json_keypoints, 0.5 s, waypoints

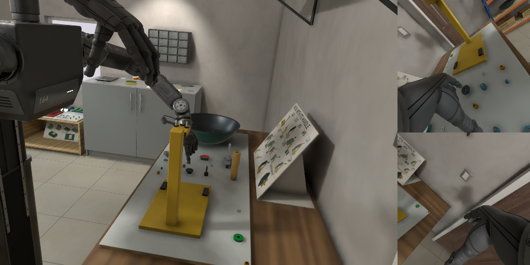R 432 -306 465, 0 0 -100, 100 0 0, 81, tips 13 -10 103, 18 89 104, 3 90 105, -11 90 102, -24 88 86. L 432 324 55, 3 -5 -100, -50 86 -6, 60, tips 13 10 103, 12 -89 104, 5 -37 62, -8 -33 55, -18 -33 50. Base. Camera 609 -731 538, -12 94 -33, 99 15 8
{"right": {"points": [432.5, -306.4, 584.8, 381.9, -306.4, 464.9, 482.5, -306.4, 464.7], "thumb": [12.5, -10.4, 103.3], "index": [17.7, 89.0, 104.3], "middle": [3.3, 89.6, 105.3], "ring": [-10.5, 89.9, 102.2], "little": [-23.7, 87.8, 85.8]}, "left": {"points": [428.0, 330.2, 174.4, 411.7, 358.6, 52.2, 452.1, 289.5, 57.0], "thumb": [12.6, 10.0, 103.4], "index": [12.2, -88.7, 103.7], "middle": [5.1, -36.9, 62.1], "ring": [-8.0, -33.4, 55.3], "little": [-18.1, -32.7, 50.0]}, "base": [0.0, 0.0, 0.000]}

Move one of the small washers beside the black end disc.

{"right": {"points": [432.4, -306.4, 584.8, 381.8, -306.4, 464.9, 482.4, -306.5, 464.7]}, "left": {"points": [474.1, 271.0, 177.3, 461.8, 286.8, 55.9, 494.6, 243.7, 59.1], "thumb": [12.7, -7.4, 93.4], "index": [13.3, -66.8, 91.6], "middle": [5.1, -36.9, 62.2], "ring": [-8.0, -33.3, 55.3], "little": [-18.0, -32.7, 50.0]}, "base": [0.0, 0.2, 0.000]}
